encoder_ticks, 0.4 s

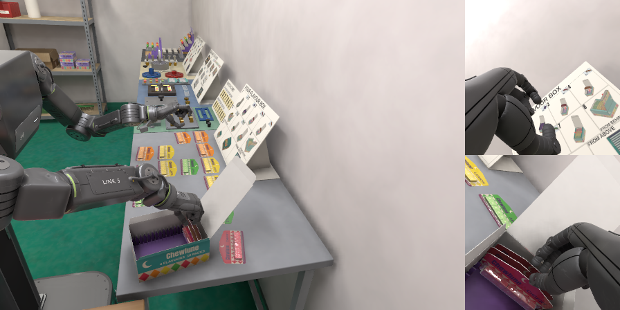R joints 97 63 -122 111 41 -34 63, 539 -253 99, 11 3 -99, 96 25 11, 7, tips 12 30 104, 20 50 105, 5 49 105, -8 35 48, -18 35 44. L joints 15 28 -28 121 -30 -48 54, 581 160 213, 82 0 -57, -57 0 -82, 18, tips 13 -18 91, 14 -61 91, 6 -36 62, -9 -34 56, -18 -33 50. Torso joints 745. Base. Camera 479 -860 643, 23 84 -49, 97 -23 6
3154,2766,661,3312,2512,1657,2767,7,12,30,104,20,50,105,5,49,105,-8,35,48,-18,35,44,2224,2368,1726,3426,1711,1504,2665,18,13,-18,91,14,-61,91,6,-36,62,-9,-34,56,-18,-33,50,745,0,0,2048

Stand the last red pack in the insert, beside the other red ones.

3301,2809,645,3376,2676,1591,2654,26,12,18,104,20,61,105,6,61,105,-8,34,53,-18,33,48,2226,2369,1726,3428,1715,1501,2663,18,14,-18,90,14,-61,92,6,-36,61,-9,-34,55,-18,-33,50,743,0,0,2048
